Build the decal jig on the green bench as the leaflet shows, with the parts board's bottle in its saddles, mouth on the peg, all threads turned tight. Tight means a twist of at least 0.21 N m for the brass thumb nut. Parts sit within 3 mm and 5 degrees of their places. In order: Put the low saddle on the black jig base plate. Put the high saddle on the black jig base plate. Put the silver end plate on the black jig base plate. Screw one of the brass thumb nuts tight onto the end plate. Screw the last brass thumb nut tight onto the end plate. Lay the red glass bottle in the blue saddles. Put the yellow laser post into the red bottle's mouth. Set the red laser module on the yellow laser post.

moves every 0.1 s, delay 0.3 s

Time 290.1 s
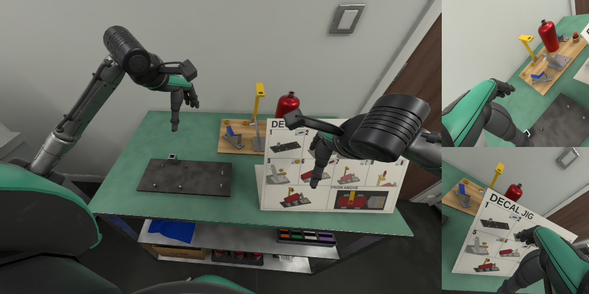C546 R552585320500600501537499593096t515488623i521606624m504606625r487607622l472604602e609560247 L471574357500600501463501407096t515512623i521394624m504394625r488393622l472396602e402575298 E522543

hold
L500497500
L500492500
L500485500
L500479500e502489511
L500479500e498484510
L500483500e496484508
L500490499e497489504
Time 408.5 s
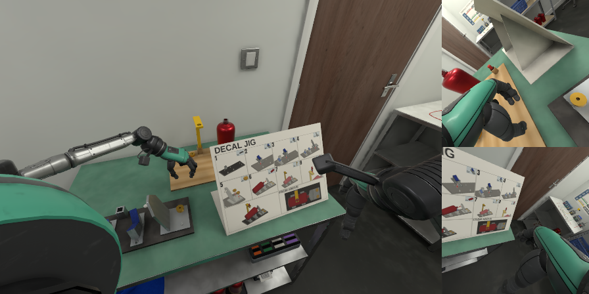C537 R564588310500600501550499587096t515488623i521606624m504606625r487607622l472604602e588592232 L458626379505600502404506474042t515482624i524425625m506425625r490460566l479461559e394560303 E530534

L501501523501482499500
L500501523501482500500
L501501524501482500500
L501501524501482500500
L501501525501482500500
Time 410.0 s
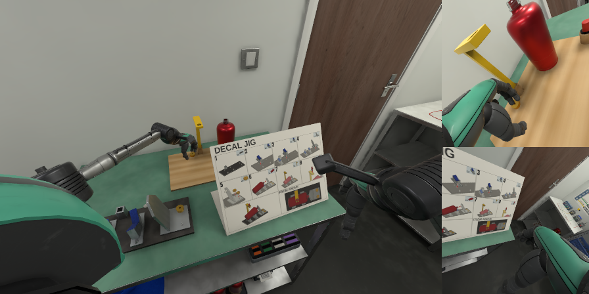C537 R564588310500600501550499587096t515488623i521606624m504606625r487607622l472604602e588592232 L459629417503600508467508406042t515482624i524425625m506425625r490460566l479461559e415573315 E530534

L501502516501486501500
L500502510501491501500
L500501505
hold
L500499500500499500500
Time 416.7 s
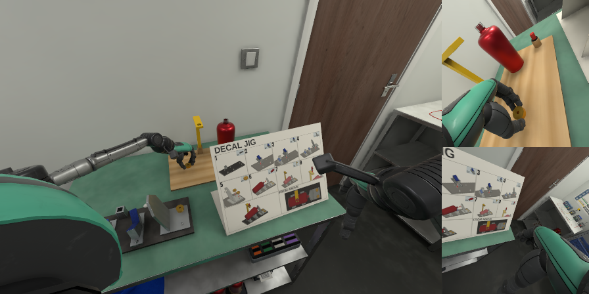C537 R564588310500600501550500587096t515488623i521606624m504606625r487607622l472604602e588592232 L459631397506600507426509433021t514476625i524440626m506441625r490458556l478459551e399566306 E530534

L501495473500518500500
L500496472500518500500
L501496472499518499500
L501496473499518499500
L500496474499518500500
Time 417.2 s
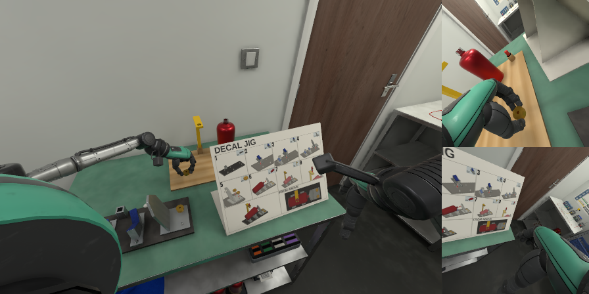C537 R564588310500600501550500587096t515488623i521606624m504606625r487607622l472604602e588592232 L460629383507600505409509459021t514476625i524440626m506441625r490458556l478459551e394561303 E530534

L500496473499518500500e495487499
L501496473499517500500
L501496473499517500500
L501497474499518500500
L501497474500518500500
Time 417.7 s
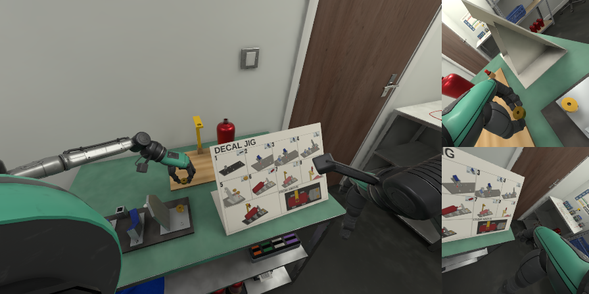C537 R564588310500600501550500587096t515488623i521606624m504606625r487607622l472604602e588592232 L460627369509600502401509490021t514476625i524440626m506441625r490458556l478459551e391555301 E530534

L501498474500518500500
L501498475499517500500
L501498475499517500500
L501498476499517500500
L501499476500518500500
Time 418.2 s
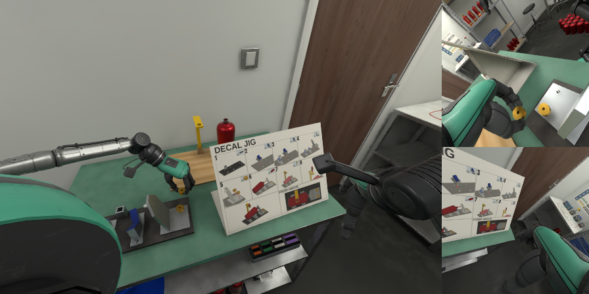C537 R564588310500600501550499587096t515488623i521606624m504606625r487607622l472604602e588592232 L460626356508600499403508521021t514476625i524440626m506441625r490458556l478459551e390550301 E530534

L501500476500518500500
L500501476499518500500
L501501478499517500500
L501501480500517500500
L501500483500514500500
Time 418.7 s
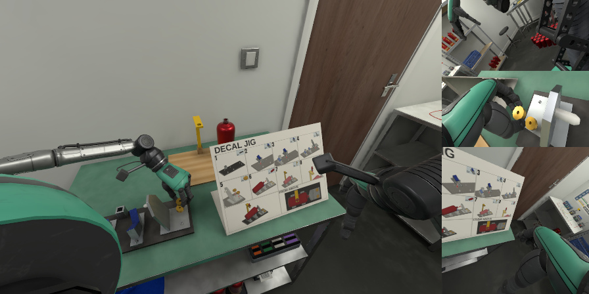C537 R564588310500600501550499587096t515488623i521606624m504606625r487607622l472604602e588592232 L461626344507600497414508550021t514476625i524440626m506441625r490458556l478459551e390550301 E530534

L501500487499510500500
L501500492499506500500
hold
hold
hold
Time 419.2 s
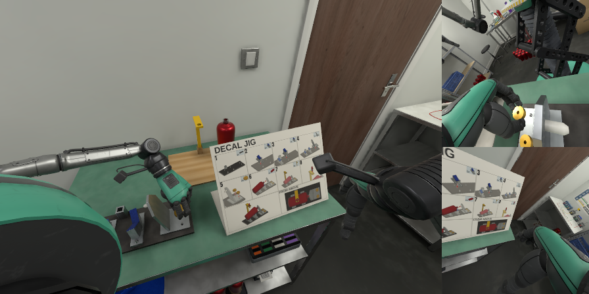C537 R564588310500600501550499587096t515488623i521606624m504606625r487607622l472604602e588592232 L461626335506600494428509569021t514476625i524440626m506441625r490458556l478459551e390553301 E530534

L501508499
L501516499
L502520498
L502518499
L502511499
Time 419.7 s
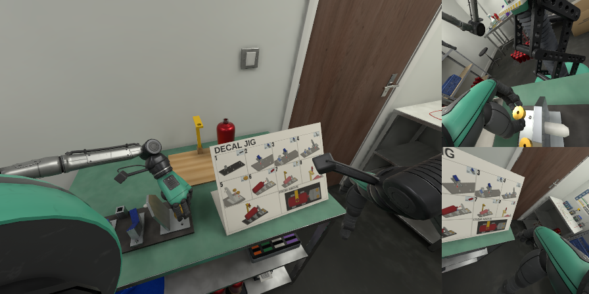C537 R564588310500600501550499587096t515488623i521606624m504606625r487607622l472604602e588592232 L462628334506600494429509570021t514476625i524440626m506441625r490458556l478459551e391556300 E530534

hold
hold
L500500500
hold
hold
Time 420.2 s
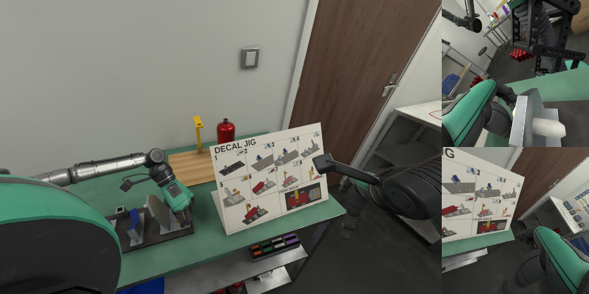C537 R564588310500600501550499587096t515488623i521606624m504606625r487607622l472604602e588592232 L462634334506600494429509570021t514476625i524440626m506441625r490458556l478459551e392561300 E530534

L500501500
L500503500
L500504500
L500504500
L500503500
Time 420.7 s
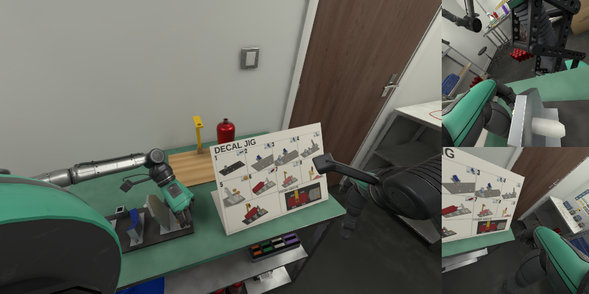C537 R564588310500600501550499587096t515488623i521606624m504606625r487607622l472604602e588592232 L462635334506600494429509570021t514476625i524440626m506441625r490458556l478459551e392561300 E530534

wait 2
L499501500
L499502500500501500500
L500502500500507500500
L500501500500514500500
L500501500500518500500
